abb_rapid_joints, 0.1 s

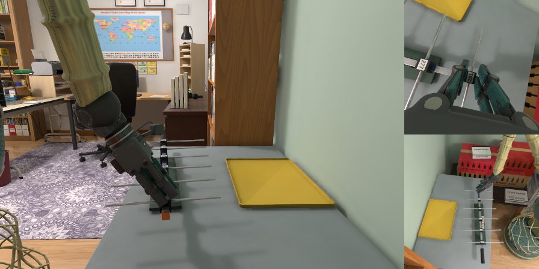R joints 158 32 -23 141 17 30 146, 521 -485 112, 50 -22 -84, -40 -92 1, 23. Torso joints 564. Camera 310 -981 383, 52 82 -25, 85 -53 0
MoveAbsJ [157.6,31.7,-23.4,141.3,17.1,29.7,145.7], vmax, fine, tool0;
g_MoveTo 23.0;
Set_torso [563.9];

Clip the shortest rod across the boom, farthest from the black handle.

MoveAbsJ [157.7,31.7,-23.5,141.3,17.1,29.6,145.6], vmax, fine, tool0;
g_MoveTo 44.2;
